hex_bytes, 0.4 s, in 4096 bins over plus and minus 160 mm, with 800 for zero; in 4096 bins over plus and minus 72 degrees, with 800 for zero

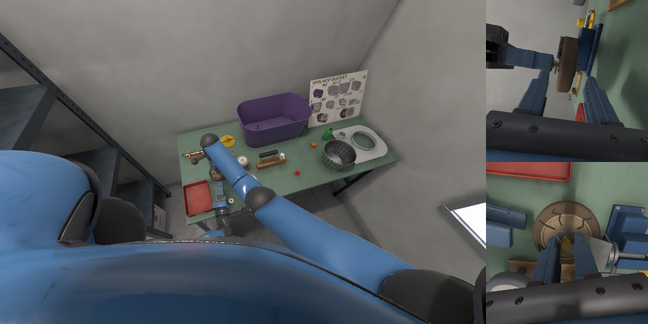R -133 739 409, 0 100 0, -54 0 84, 22. L -115 776 329, -14 0 99, 0 100 0, 47. Base. Camera 853, 0 85 52, 100 0 0

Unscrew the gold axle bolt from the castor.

8027FC7FF805804809FFF8008008008008008007EB800800800
